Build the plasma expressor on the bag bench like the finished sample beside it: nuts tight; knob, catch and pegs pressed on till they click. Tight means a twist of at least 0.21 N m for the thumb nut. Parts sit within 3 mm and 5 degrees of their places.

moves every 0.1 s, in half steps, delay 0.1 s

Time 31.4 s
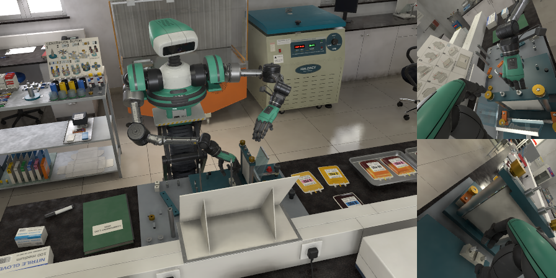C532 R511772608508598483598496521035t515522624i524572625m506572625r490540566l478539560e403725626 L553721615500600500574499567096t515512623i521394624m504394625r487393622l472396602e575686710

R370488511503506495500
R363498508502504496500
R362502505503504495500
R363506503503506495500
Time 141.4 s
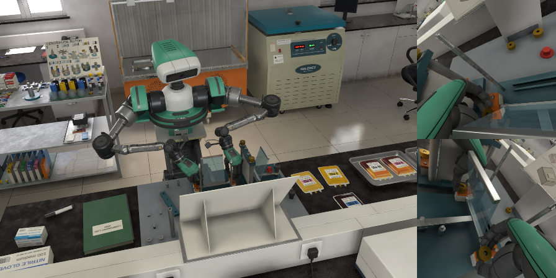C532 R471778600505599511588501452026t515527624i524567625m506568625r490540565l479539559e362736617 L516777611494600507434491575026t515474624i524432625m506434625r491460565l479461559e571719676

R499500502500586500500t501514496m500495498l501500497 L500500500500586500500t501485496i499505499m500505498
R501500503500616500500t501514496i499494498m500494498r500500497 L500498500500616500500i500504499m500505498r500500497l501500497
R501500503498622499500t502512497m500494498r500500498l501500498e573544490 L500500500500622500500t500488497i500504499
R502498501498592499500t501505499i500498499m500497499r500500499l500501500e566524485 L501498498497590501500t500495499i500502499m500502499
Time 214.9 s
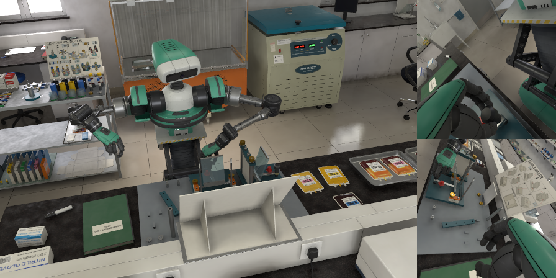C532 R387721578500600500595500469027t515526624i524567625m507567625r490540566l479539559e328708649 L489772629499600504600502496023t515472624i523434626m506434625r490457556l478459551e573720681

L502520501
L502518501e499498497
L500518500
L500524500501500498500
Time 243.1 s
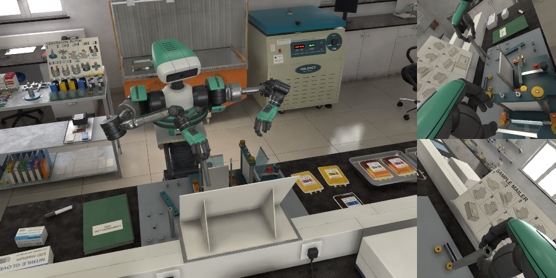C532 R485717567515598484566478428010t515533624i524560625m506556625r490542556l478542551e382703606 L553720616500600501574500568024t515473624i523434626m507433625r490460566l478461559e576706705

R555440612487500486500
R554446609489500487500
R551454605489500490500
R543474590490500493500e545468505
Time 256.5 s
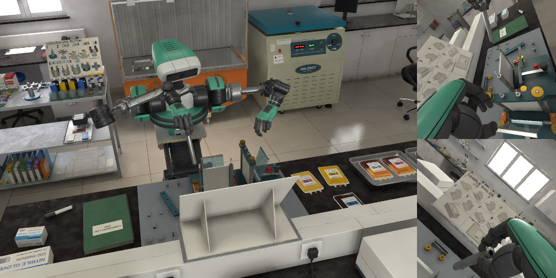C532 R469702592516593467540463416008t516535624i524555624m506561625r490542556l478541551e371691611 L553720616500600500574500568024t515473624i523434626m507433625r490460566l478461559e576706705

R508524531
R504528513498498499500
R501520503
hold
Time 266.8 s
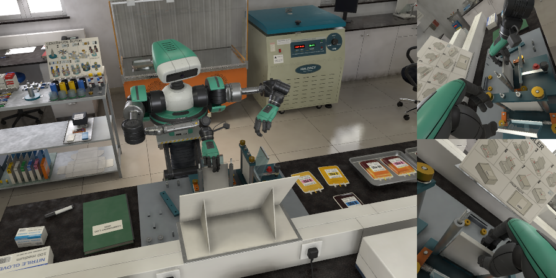C532 R496756593503600491522490403004t515538625i524556626m506556626r490540564l479540558e405709605 L553720616500600500574500568024t515473624i523434626m507433625r490460566l478461559e576706705

Rr500500497
Rt502516494l501501498
Rr500500497l500500498
hold
R500498500r499500497l500500498
R502498496504500502500
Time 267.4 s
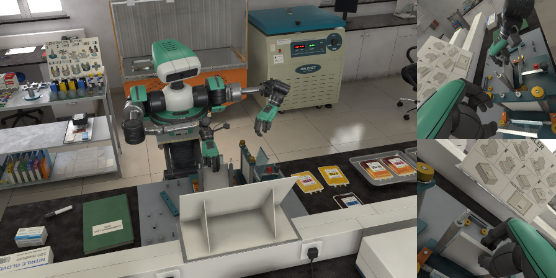C532 R496756593503600491522490403003t515538624i524555626m506556626r491540560l479540555e405709605 L553720616500600500574500568024t515473624i523434626m507433625r490460566l478461559e576706705

R502496492506500501500
R503496490508502502500r500501498l500501498
R501496489508502502500
R503496490507500504500
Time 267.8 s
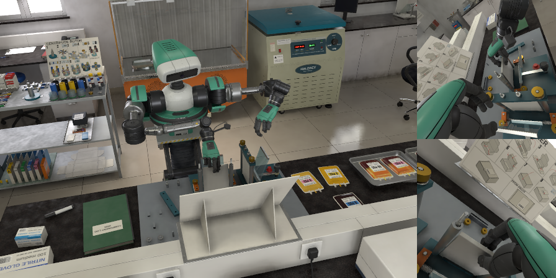C532 R496756592502600495521494402003t515537624i524555626m506556626r490541557l478541552e405709605 L553720616500600500574500568024t515473624i523434626m507433625r490460566l478461559e576706705

R503498490507500504500
R502500492505500503500r500502499l500501499
R501500494t501508497i499495498m500496498r500501500
R499498497502500501500t501500500i500500501m500499500r500499500l500500501
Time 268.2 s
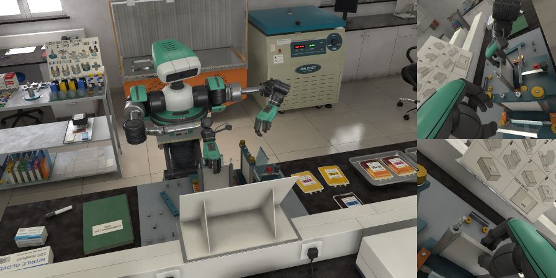C532 R497756590500600499521499402003t515537624i524555626m506556626r490542556l478542551e406709605 L553720616500600500574500568024t515473624i523434626m507433625r490460566l478461559e576706705

R500498500t500499500i500501500m500501500r500499501l500499501
Rt500499500i500502500m500502500
Rt500499499i500503499m500503499
Rt500498500i500503500m500503500
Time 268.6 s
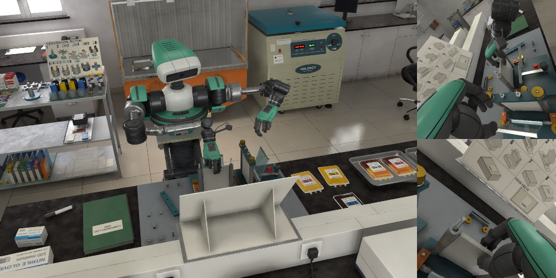C532 R497756590499600500521500402007t515535625i525557626m506557626r490541557l478541552e406709605 L553720616500600500574500568024t515473624i523434626m507433625r490460566l478461559e576706705

Rt500492500i500509500m500508500r500500502l501500502
Rt500493500i499508500m500508500r500499504
Rl501498505
Rm500502500r500499506
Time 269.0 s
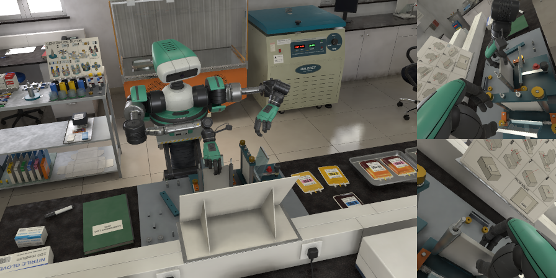C532 R497756590499600499521500402022t515528624i524565626m506565625r490540560l478541554e406709605 L553720616500600500574500568024t515473624i523434626m507433625r490460566l478461559e576706705

Rl500500503
Rr500501503l500500502
Rr500500502l500500502
hold
Rr500500501
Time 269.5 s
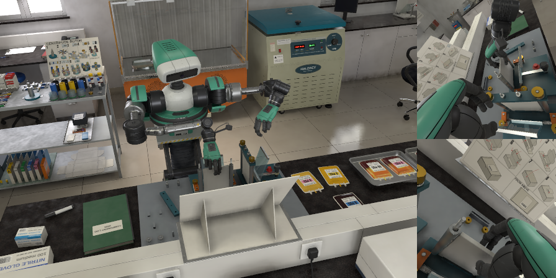C532 R497756590499600499521500402024t515527624i524566626m506566625r490540565l478539558e406709605 L553720616500600500574500568024t515473624i523434626m507433625r490460566l478461559e576706705

hold
hold
R500478500
R500454500
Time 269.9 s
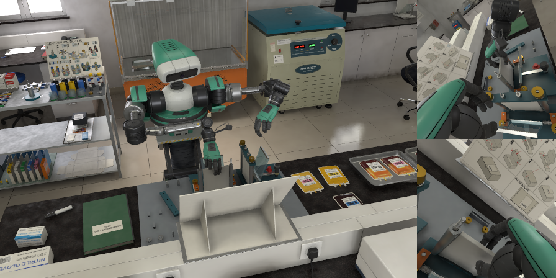C532 R497756590499600499521500402024t515527624i524566626m506566625r490540566l478539559e406709605 L553720616500600500574500568024t515473624i523434626m507433625r490460566l478461559e576706705

R500438500e497468501
R496440500500502500500t500497500i500503500m500503500
R484446496500508500500t500492500i500508500m500508500
R468456492500518500500t500491500i500509500m500509500
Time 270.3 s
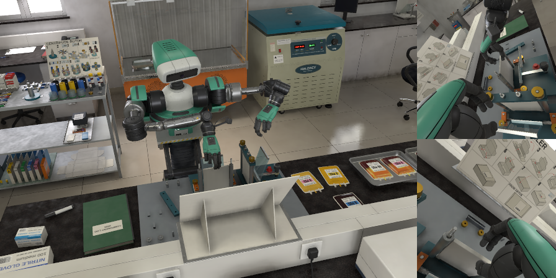C532 R497745589499600499521499402025t515527624i524567626m506567625r490540566l478539559e407704605 L553720616500600500574500568024t515473624i523434626m507433625r490460566l478461559e576706705

R440480485500530500500
R416506479500540500500
R397534480501552498500e441494496
R388552485500564500500e438466502
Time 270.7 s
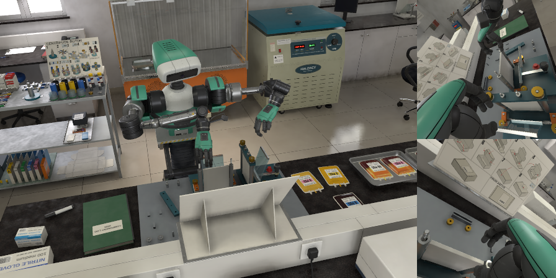C532 R486741587500600499503499400042t515519624i524576626m506575625r490540566l478539559e401703605 L553720616500600500574500568024t515473624i523434626m507433625r490460566l478461559e576706705

R387564484500570500500e449450507
R393574480502574501500e463448510
R398580474502576501500e474472507
R402586472500576500500e478496502
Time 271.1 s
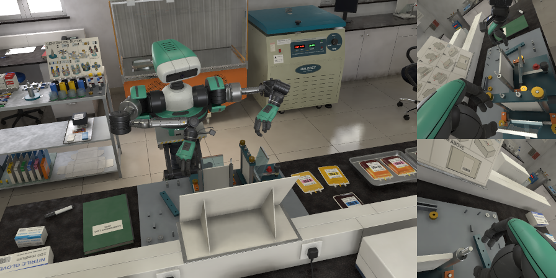C532 R465753584501600500458500409043t515518624i524576626m506576625r490540566l478539559e390696606 L552720616500600500574500568024t515473624i523434626m507433625r490460566l478461559e576706705

R407592470500568500500e483518498
R417594473500560500500e484530496
R436588480501546503500e489542494
R455578486499534502500e498542495
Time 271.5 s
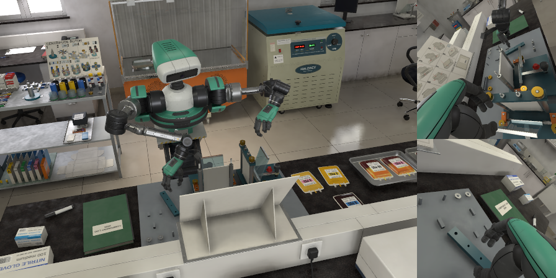C532 R446771578501600499421501439043t515518624i524576626m506576625r490540566l478539559e386698606 L553720616500600500574500568024t515473624i523434626m507433625r490460566l478461559e576706705

R477562492500518500500e502530496
R490544497500508500500
R498524499
hold
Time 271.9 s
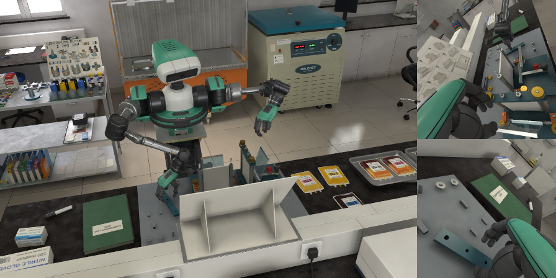C532 R440784576500600500412500452043t515518624i524576626m506576625r490540566l478539559e386704605 L553720616500600500574500568024t515473624i523434626m507433625r490460566l478461559e576706705

hold
hold
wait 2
R501498503
hold
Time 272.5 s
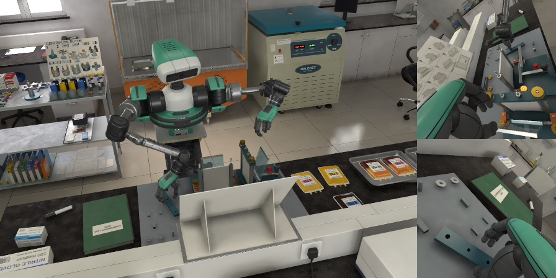C532 R440785576500600500412500452043t515518624i524576626m506576625r490540566l478539559e386705605 L553720616500600500574500568024t515473624i523434626m507433625r490460566l478461559e576706705

hold
hold
R501514498
R499526497
R498534499
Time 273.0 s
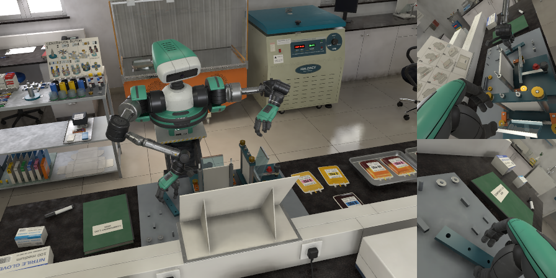C532 R440787576500600500412500452043t515518624i524576626m506576625r490540566l478539559e387705605 L552720616500600500574500568024t515473624i523434626m507433625r490460566l478461559e576706705

R500526500t500503501i500496500m500497500
R500516500t500505501i500494500m500495500
R500506500t500505500i500494500m500495500
Rt500506500i500493500m500495500
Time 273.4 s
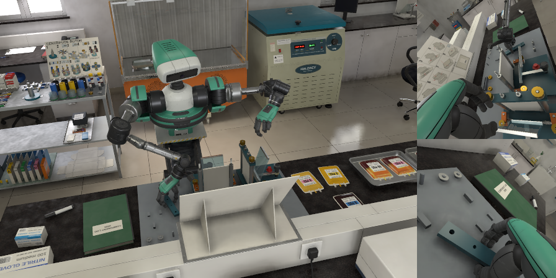C532 R440791576500600500412500452035t515521625i524571626m506572625r490540566l478539559e388708605 L553720616500600500574500568024t515473624i523434626m507433625r490460566l478461559e576706705

Rt500506500i500493500m500495500
Rt500505500i500493500m500495500
Rt500506500i500498500m500495500
Rt500501499m500494500
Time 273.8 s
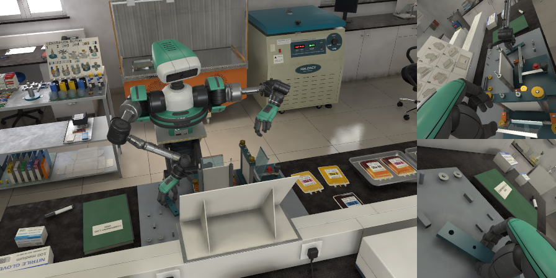C532 R440791576500600500412500452026t515526625i524566626m506567626r490540566l478539559e388708605 L552720616500600500574500568024t515473624i523434626m507433625r490460566l478461559e576706705

Rt500507498i499494498m500498499
Rt501514496i499490497m500495497r500500498l501500498
Rt502523493i498488496m499492496r500500497
Rt502523493l501500497
R500496500i498488497r500500497
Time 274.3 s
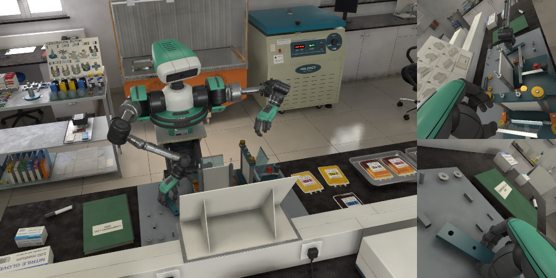C532 R440791576500600500412500452023t515526625i524564626m506565625r490540564l479539558e388708605 L553720616500600500574500568024t515473624i523434626m507433625r490460566l478461559e576706705

R502482501r500500497l500500498
R506464501500496500500r500500497l500500498
R513444500500490500500m500491496r500500497l500501498
R522426500500482500500e498458504
